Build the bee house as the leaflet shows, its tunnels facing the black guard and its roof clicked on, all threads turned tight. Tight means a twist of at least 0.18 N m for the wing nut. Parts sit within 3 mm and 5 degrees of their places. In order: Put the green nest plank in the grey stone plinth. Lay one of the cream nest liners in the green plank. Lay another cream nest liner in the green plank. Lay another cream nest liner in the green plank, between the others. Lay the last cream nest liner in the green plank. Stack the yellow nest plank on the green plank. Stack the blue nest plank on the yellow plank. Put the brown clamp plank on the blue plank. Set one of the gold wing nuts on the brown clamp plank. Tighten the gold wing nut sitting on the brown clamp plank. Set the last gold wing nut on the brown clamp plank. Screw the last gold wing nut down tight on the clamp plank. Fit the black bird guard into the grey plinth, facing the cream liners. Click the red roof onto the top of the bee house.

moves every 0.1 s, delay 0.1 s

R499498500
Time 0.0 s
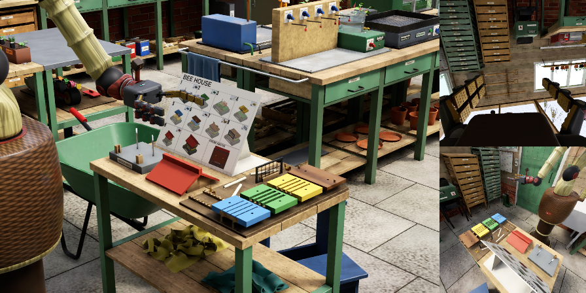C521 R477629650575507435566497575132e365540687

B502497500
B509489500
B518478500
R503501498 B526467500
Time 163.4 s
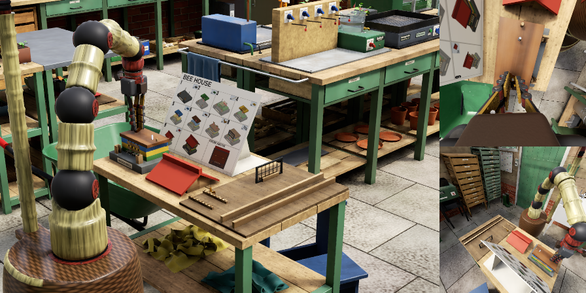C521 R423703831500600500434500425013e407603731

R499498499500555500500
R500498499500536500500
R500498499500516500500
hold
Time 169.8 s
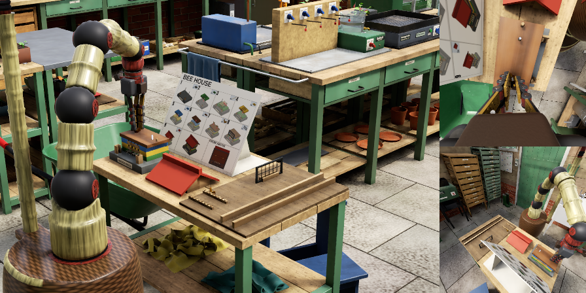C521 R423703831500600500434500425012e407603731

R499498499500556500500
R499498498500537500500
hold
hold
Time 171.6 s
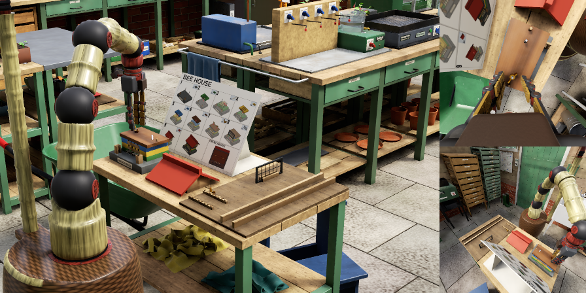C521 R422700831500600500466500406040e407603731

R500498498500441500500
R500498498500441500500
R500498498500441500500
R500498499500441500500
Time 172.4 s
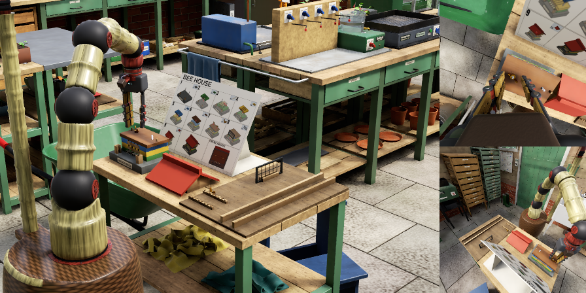C521 R423700831500600500596500473040e407603731

R500498498501441500500
R499498499501441500500
R500498499500441500500
R500498499500441500500
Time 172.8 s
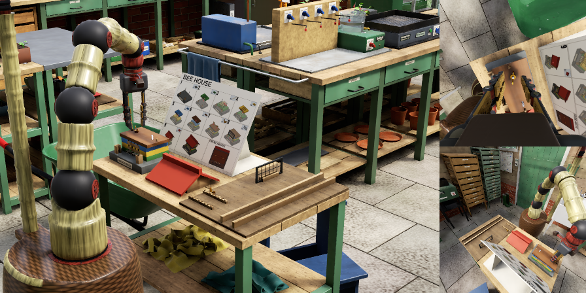C521 R423700831500600501585500552040e407602730

R500498499500441500500
R500498498500441500500
R500498498500441500500
R500498498500441500500
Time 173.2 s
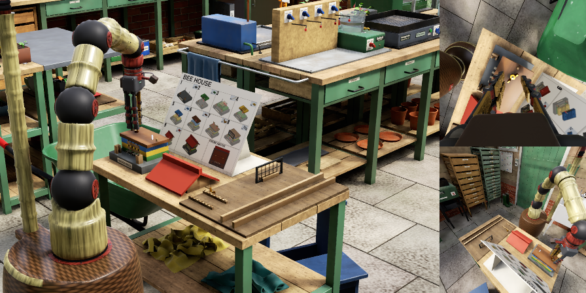C521 R423700831500600500520500598040e407602731

R500498499500441501500
R499499499500441501500
R500498499501441500500
R500499498501444500472
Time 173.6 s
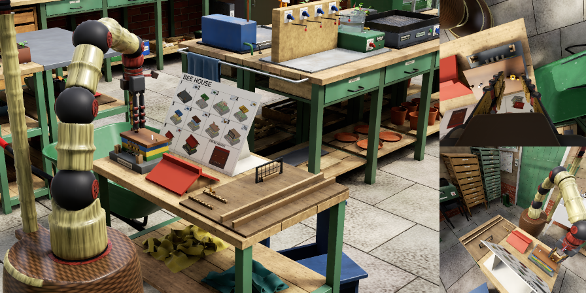C521 R423700831500600500441500581040e407603731

R500503498500463500500
R500508498500488500500
R500507499500520500500
R499501499500544500500
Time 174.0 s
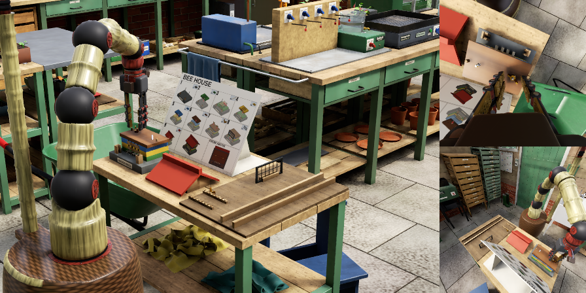C521 R423702831500600500409500541040e407603731

R499498499500556500500
R500498498500558500500
R500498499500558499500
R500497501501558499500
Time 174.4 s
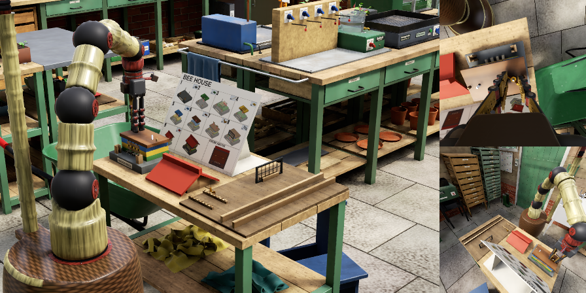C521 R423703830500600500455500589021e407603731

R501497500501558499500
R501497499501558500500
R500498499500558500500
R500498499500558500500
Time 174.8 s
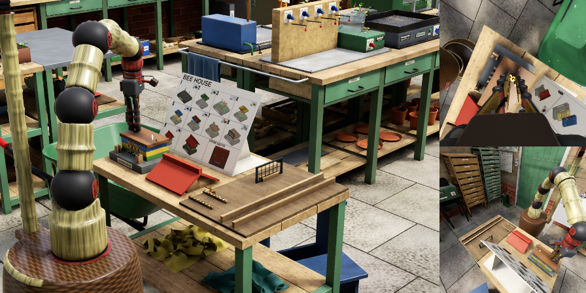C521 R423703831500600500533500594013e407603731

R500498499500558500500
R500498499500558500500
R501498498500558499500
R501498498500555499500
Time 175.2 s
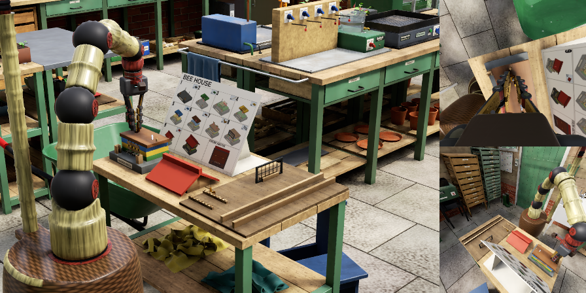C521 R422703831500600500591500541013e407603731

R500498498500536500500
R500499498500515500500
hold
hold
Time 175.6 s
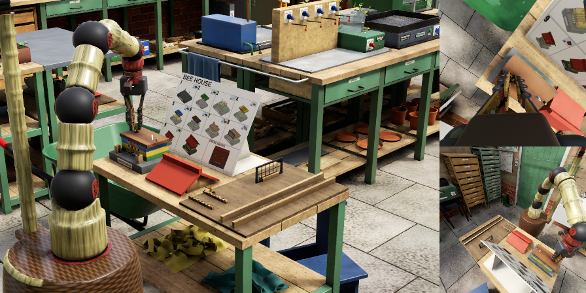C521 R423703831500600500600500490013e407603731

R500499498500500500494
R500499498500500500494
R500499498500500500494
hold
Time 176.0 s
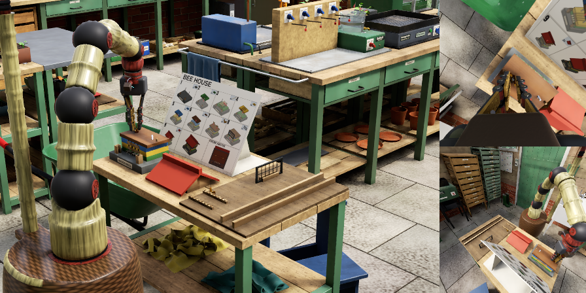C521 R423703831500600500599500490011e407603731

hold
R499498499500500500495
hold
hold
hold
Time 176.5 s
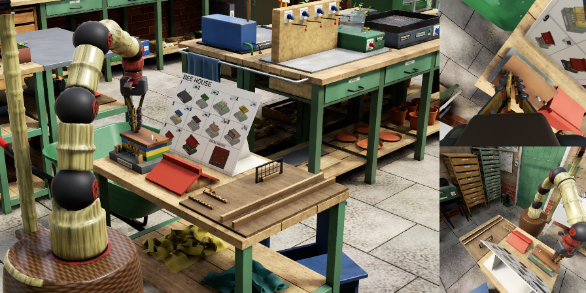C521 R423703831500600500600500490005e407603731

hold
R500498499
hold
hold
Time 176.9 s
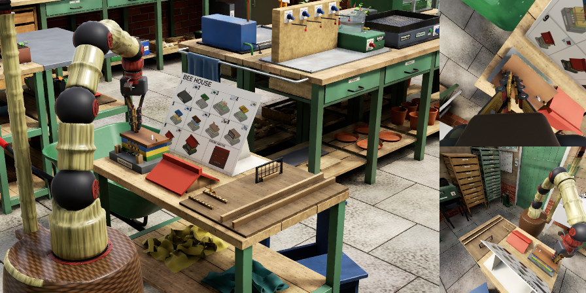C521 R423703831500600500600499490004e407603731

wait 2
R499498499500508500500
R499498499500515500500
R499498499500520500500
R499498499501521500500
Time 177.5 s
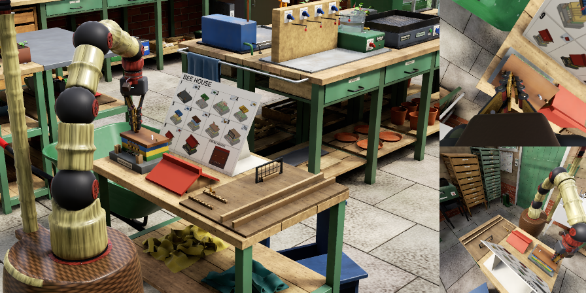C521 R423703831501600500598499481004e407603732

R500498499501521500500
R500498499501521500500
R500498499500521500500
R500498499500520500500
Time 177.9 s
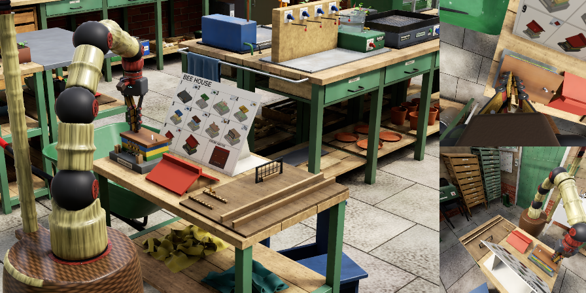C521 R423703831501600500589499455004e407603732

R500498499500515500500
R500498499501511500500
R500498499501509500500
R500498499501508500500
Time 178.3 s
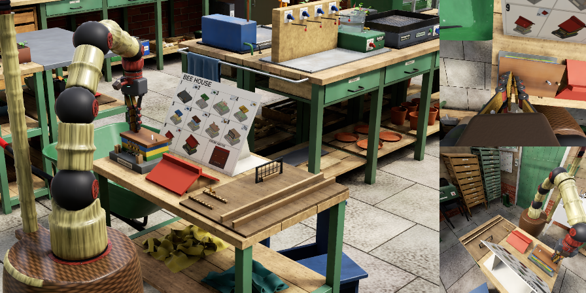C521 R423703831500600499578499437004e407603732

R500498499500508500500
R500498499500508500500
R500498499500508500500
R500498499501508500500
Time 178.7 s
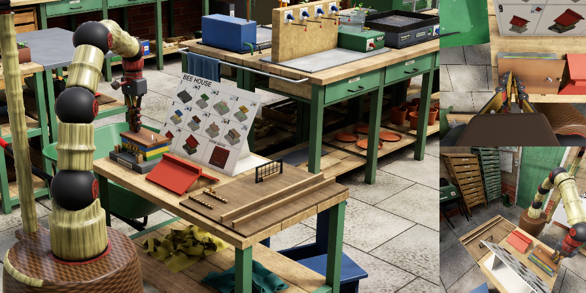C521 R423703831500600499572499430004e407604732

R500498499501508500500
R500498499501508500500
R500498499500508499500
R500498499500498500500
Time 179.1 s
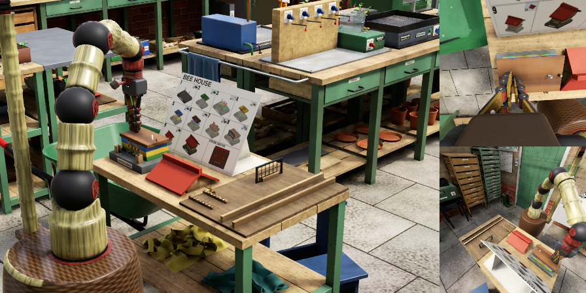C521 R423703831500600500565500424004e407603732

hold
hold
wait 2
R500498499500499500510
hold
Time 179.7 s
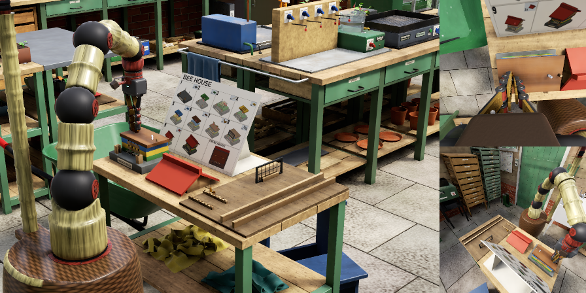C521 R423703831500600499566499425004e407604732

hold
hold
hold
hold
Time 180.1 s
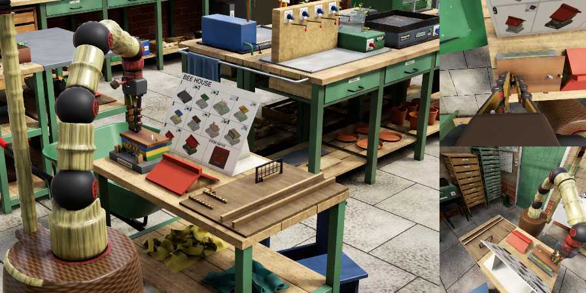C521 R423703831500600499566499425014e407604732

hold
hold
R500492498503501500500
R501485496506502499503
R506481491512506498500
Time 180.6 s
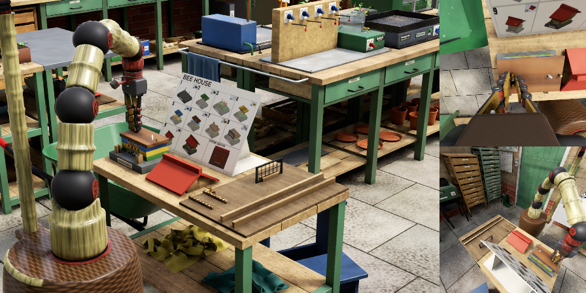C521 R423702831500600501566501425014e407603731

R512484484516510498500
R519488475519514498500
R525491468520516498500
R531493460519520499500
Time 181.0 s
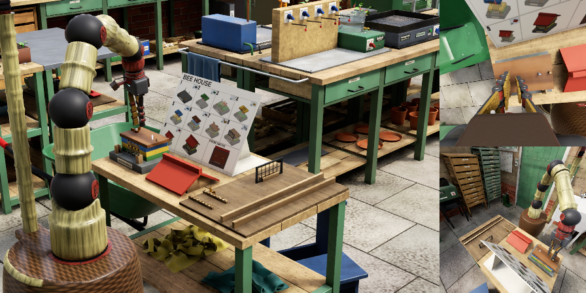C521 R429697824505597523554517418014e406595714

R536494455518523501500
R539497451516526502500
R540499449513527503500
R539501448510527504500
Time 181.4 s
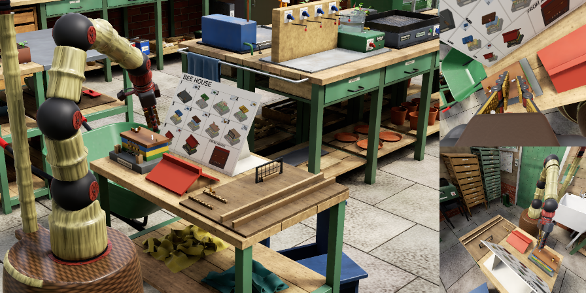C521 R444695806514589544525539412017e404590689

R540502448508527504500
R540504448506527505500
R540504448504528506500
R540506448501528508500
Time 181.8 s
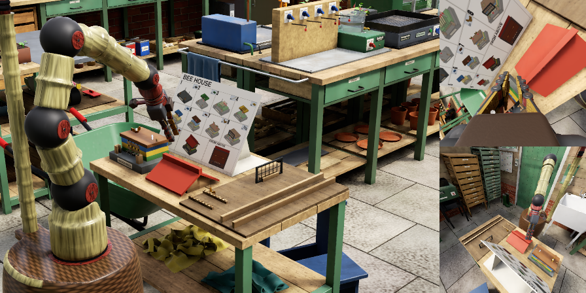C521 R460697786524585547489551414017e399590674

R539508448499528509500
R540510448496528510500
R539511448494528511500
R538515448492527513500
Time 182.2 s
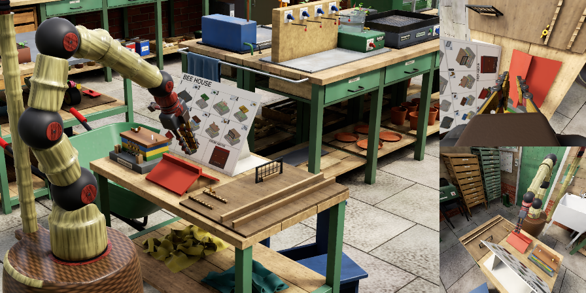C521 R476701766528589536451546426017e397590671

R536518451491525514500
R531520457489522515500
R525522465488519516500
R517524474487516516500
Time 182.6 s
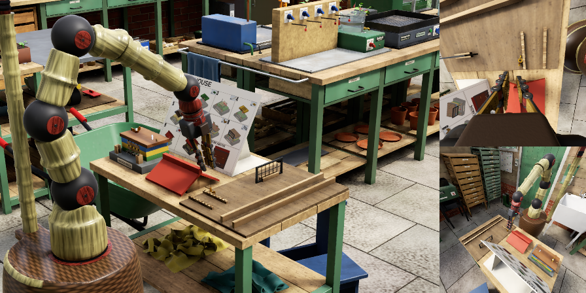C521 R490709748518597517422524442017e405589679

R511525483488512515500
R505522491491508510500
R501517496495504506500
R499508498
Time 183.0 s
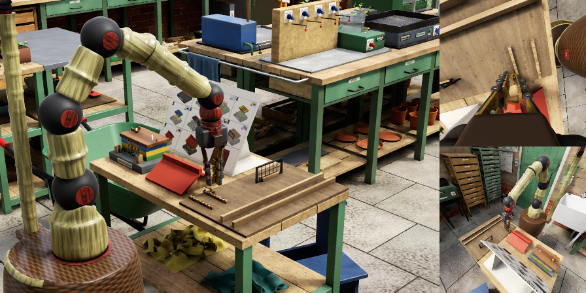C521 R494719742502600501411502454017e420592689

R499502498
hold
hold
hold
hold
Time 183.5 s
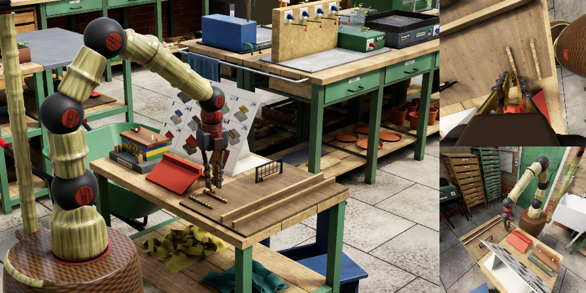C521 R494720742501600501411501454017e423593691

hold
R499499500
hold
hold
hold
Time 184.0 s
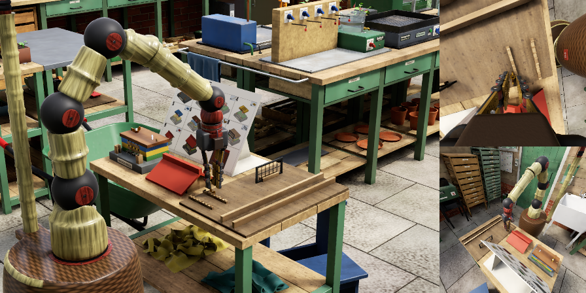C521 R494721742501600500411501454017e423593691

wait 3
R501501497500501500500
R502505495
R502507495500501501500
R501507497
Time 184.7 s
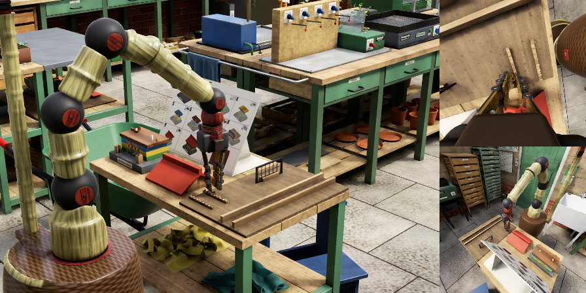C521 R494722741500600500411501455017e423594691

R501503499500500500500
hold
R499498499
R499498499500500500483
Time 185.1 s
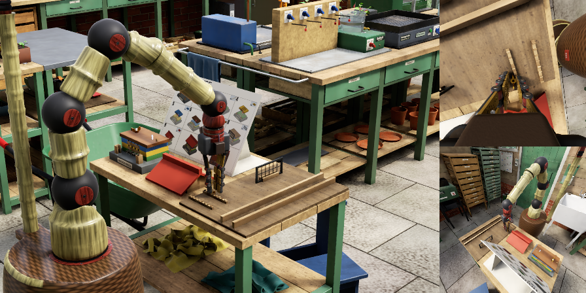C521 R495724741500600500411500455017e425594692

hold
hold
R500499499
hold
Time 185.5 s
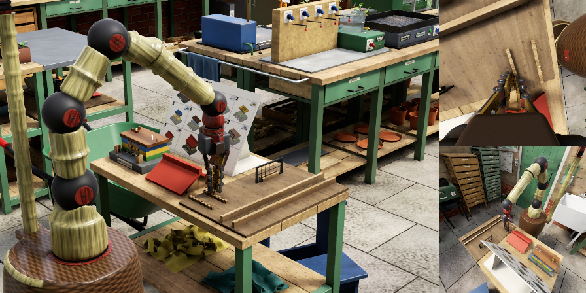C521 R495724741500600500411500455007e425594692

hold
hold
hold
hold
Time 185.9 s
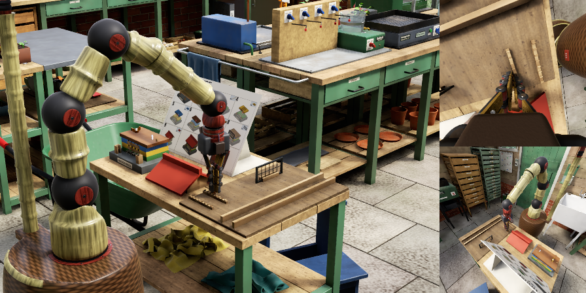C521 R495724741500600500411500455002e425594692

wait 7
R499486500500497500500
R498473503500492500500
R494457512500485500500
R488452522500478500500
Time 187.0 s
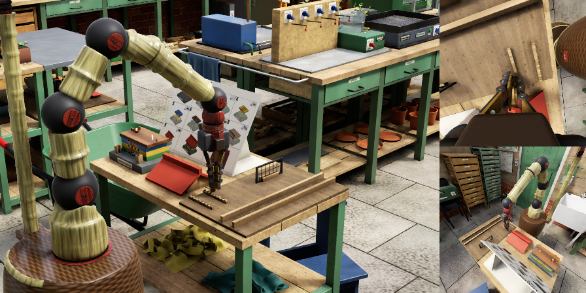C521 R494719742500600500413500451002e423593690

R483452534500471500500
R477459543500467500500
R473468549500465501500
R470474551500463501500
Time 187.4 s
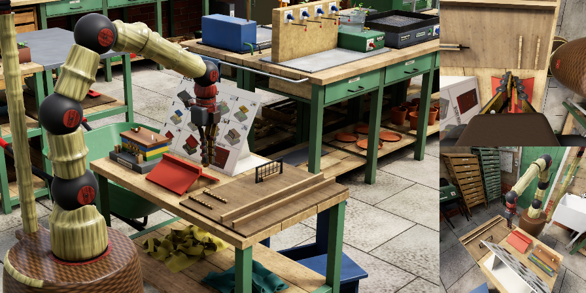C521 R488701754501600500437500423002e416590690

R468480551501462501500
R466483551501462501500
R464487550501462501500
R463490551501462501500
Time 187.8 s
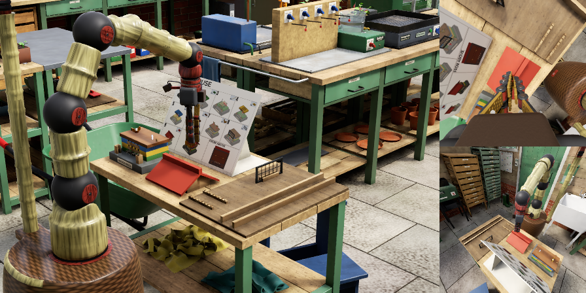C521 R475693775501600499483499401002e415590695

R462493551501462501500
R461494551501462501500
R460497550500463501500
R459499549501464501500
